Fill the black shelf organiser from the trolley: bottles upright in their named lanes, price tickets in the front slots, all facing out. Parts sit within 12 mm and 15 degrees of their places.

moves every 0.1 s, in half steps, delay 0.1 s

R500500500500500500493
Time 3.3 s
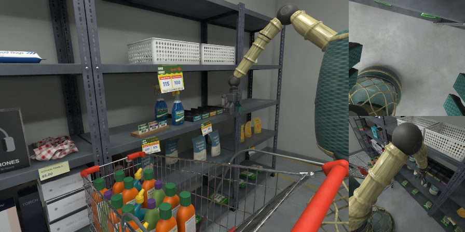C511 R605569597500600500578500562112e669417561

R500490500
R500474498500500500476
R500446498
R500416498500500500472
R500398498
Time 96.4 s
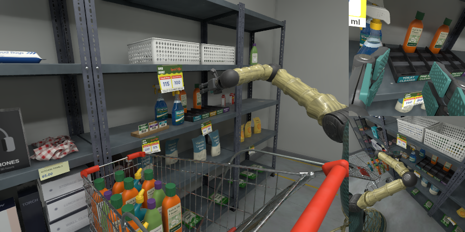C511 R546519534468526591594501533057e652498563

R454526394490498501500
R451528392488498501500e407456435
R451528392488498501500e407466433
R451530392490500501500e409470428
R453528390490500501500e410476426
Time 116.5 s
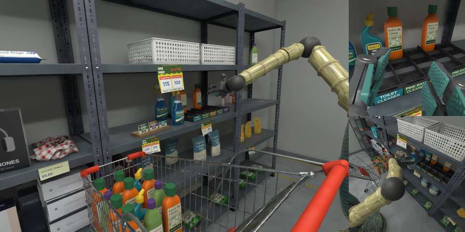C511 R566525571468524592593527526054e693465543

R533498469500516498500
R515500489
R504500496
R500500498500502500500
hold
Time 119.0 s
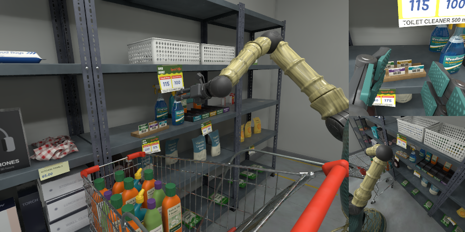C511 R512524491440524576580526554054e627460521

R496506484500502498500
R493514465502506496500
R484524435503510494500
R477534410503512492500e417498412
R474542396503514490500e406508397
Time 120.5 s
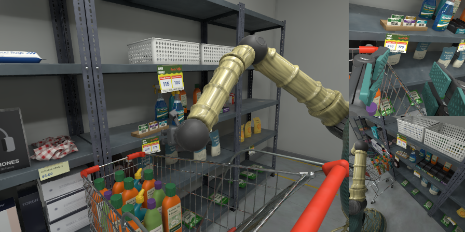C511 R496556426476530592597503524057e577477452

R497610466500502498500e488534397
R500614480e479548430
R503616486e468562465
R501610492e466566481
R503596492e470562485
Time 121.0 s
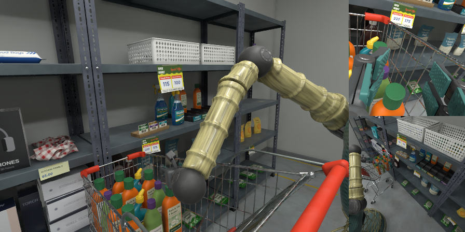C511 R495586416480530593598500521057e570492430

R503570492e479546488
R501546494e487530491
R502522498
hold
hold
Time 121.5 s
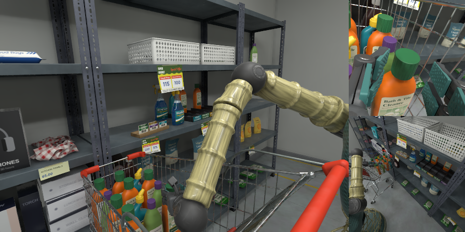C511 R496604414479530593598500522057e565503426

hold
hold
R497504512502500500500
R492510525504500502500
R490516539506500501500
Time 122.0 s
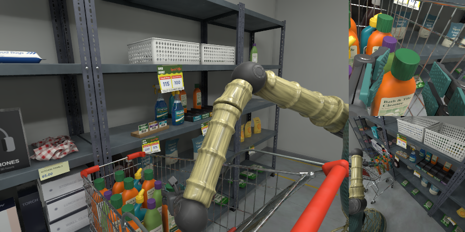C511 R495604415479530593598500522057e565503426

R488516547508500501500e491516513
R488512545508500501500e492514517
R490508541506500501500e493508515
R493504533504500502500e497502512
R496502524
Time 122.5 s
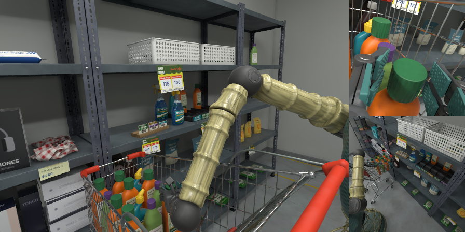C511 R492608427479524595598500522057e563506430

R497500514
hold
hold
R500500498502500500460
R500500500502500500460
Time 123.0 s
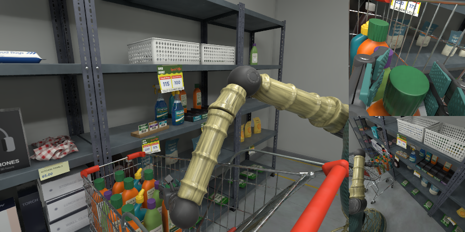C511 R491608431479523595598500522057e563506431

R500500500500500500460
R500498500500500500461
hold
hold
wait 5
R502482500
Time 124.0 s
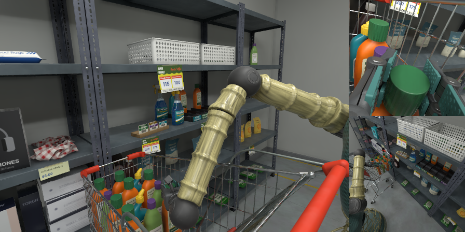C511 R491608431479522595598500522039e563506431

R502462500
R500436500e517456512
R502414498e524444518
R500392500e534430517
R502378498e540424514
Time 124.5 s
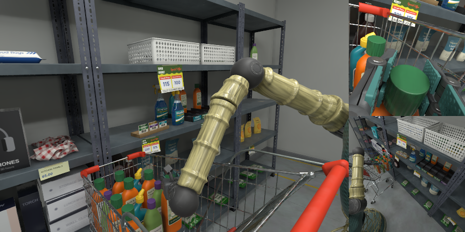C511 R491595431479522595598500522039e566497433

R502370498e544422514
R500372500e546428514
R500374500e547432512
R500372500e557428488
R500372500e564428474
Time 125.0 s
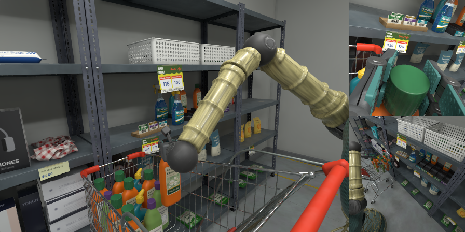C511 R491561431479522595598499522039e579477437

R502370498e559438486
R502372498e551446503
R503376508e548450513
R512388525500494502500e555446529
R523404546500490500500e558446559
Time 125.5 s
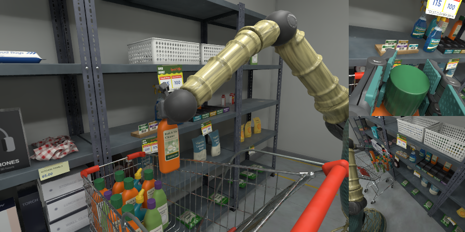C511 R491530431479522595598499522039e594460435

R535432575500484500500e561446591
R544460600500480500500e573444609
R551482612500478500500e579450611
R553490611500478500500e583458613
R553494611498478500500e586468616
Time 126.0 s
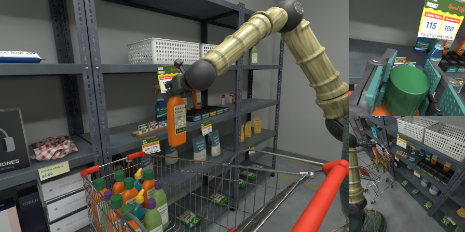C511 R501511453463522590593500538039e613445460

R553496611498478498500e590478620
R553496611500478498500e594488622
R553494611500476500500e600498623
R553494609500476500500e607508626
R555494609500478498500e609520626
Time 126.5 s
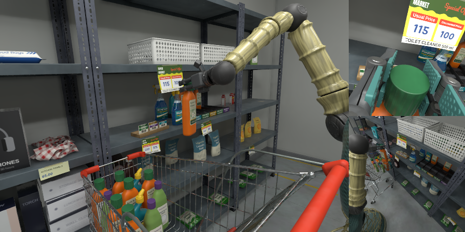C511 R516510484443522580582500558039e639440493

R542496586498482498500e590526602
R528496558498488500500e561534587
R520496542500492500500e538556601
R520496540500492500500e532580622
R523498548500492500500e530596626
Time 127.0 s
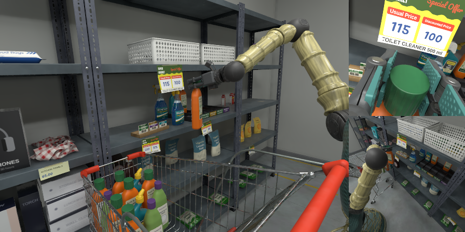C511 R526509506432523569571500570039e660449524

R523498548500490500500e532606622
R520498542500490500500e533612611
R520496542500490500500e532618599
R522496544500490500500e533622589
R522498542500490502500e529618576
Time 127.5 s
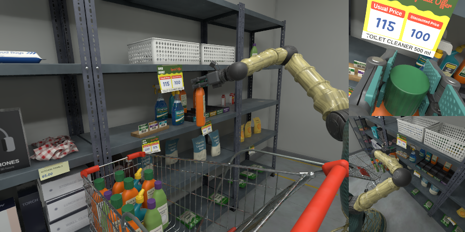C511 R532509519426523563564500577039e669479556

R520498536500492502500e526604560
R512496525500494500500e518574538
R505496510500498500500
hold
hold
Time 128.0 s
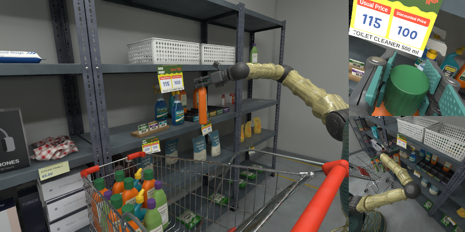C511 R536509528421523558559500581039e675502570

hold
hold
hold
R502496496
R501496494
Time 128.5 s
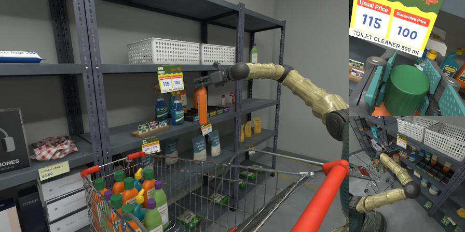C511 R536509528422523558560500580039e675502569

hold
hold
hold
B500500497
B500500486
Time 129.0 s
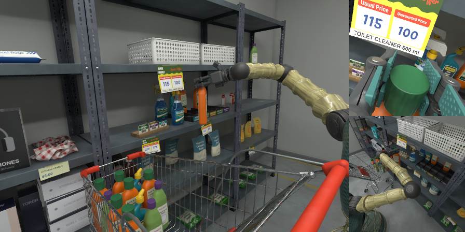C511 R536509528422523558560500580039e675502569

B500500471
R506496501 B500500457
R506496503 B500500446
B500500437
R504496498 B500500432
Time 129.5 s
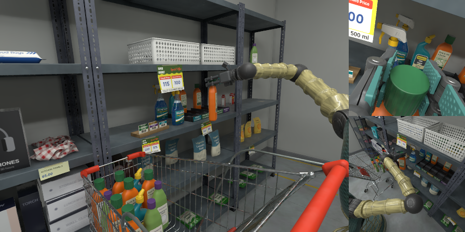C511 R554509547430522567569500572039e697502570

B500500430
B500500432
B500500438
B500500447
R498496496 B500500459
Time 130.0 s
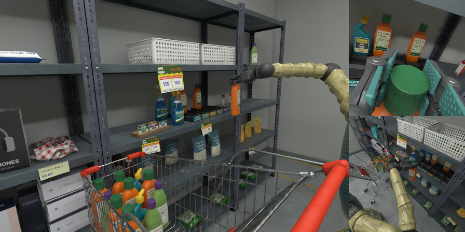C511 R602509580451522584586500551039e743503564

B500500472
R496496496 B500500487
R493496495
hold
hold
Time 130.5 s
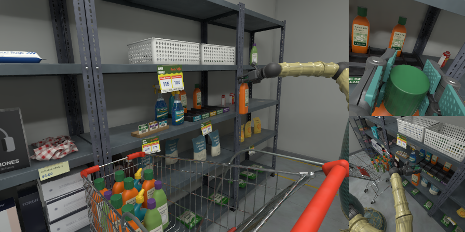C511 R615509585457523587590500544039e758502559

hold
hold
hold
hold
hold
R491496511e491510509
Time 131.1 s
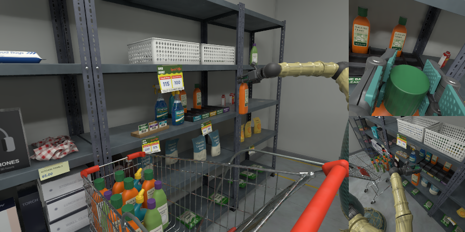C511 R615509585457523587590500544039e757502559

R479496528e477516516
R457498554502502500500e463496514
R441498576506504503500
R425498582513506505500
R418498582519508506500
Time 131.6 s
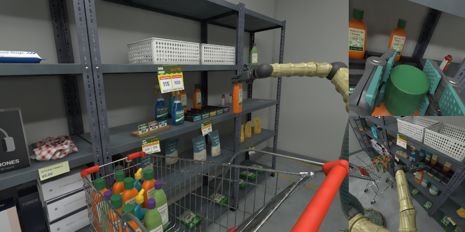C511 R606509597458521589591500543039e749500561

R414500585521508508500
R414502583519506508500
R417500580513504505500e401472499
R419496578506502501500e405474495
R424492570
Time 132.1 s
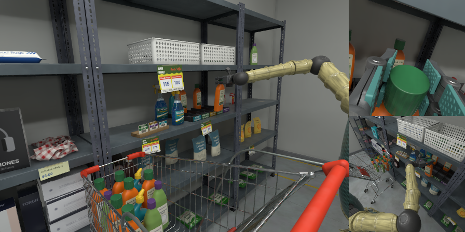C511 R582510621464505593593500536039e722490562

R432492563
R439494558
R445494554
R447494551
R445492552
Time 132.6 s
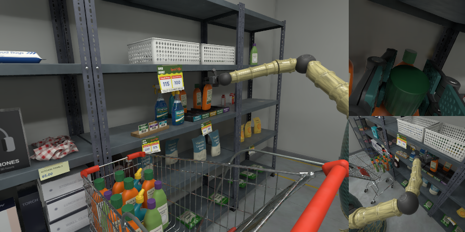C511 R565510638464504593593500536039e700489562

R441492554
R441494556
R443494554e427526497
R447492549e429528497
R448492549
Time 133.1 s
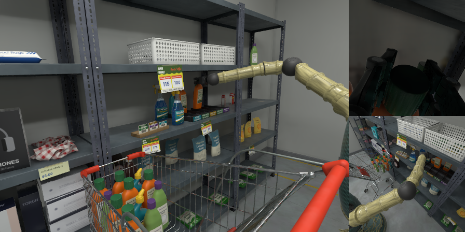C511 R547510656464505593593500536039e680493560

R450490545
R459492536502500502500
R472492525
R487492513
hold
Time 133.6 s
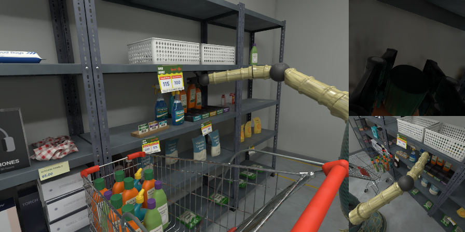C511 R535510668464504593593500536039e662500558

hold
hold
hold
hold
hold
R502492496
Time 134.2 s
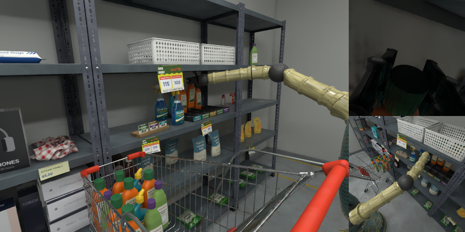C511 R534510669464504593593500536039e661500558

hold
hold
hold
R500496498
R498500502500500500500
R498502504498500498500
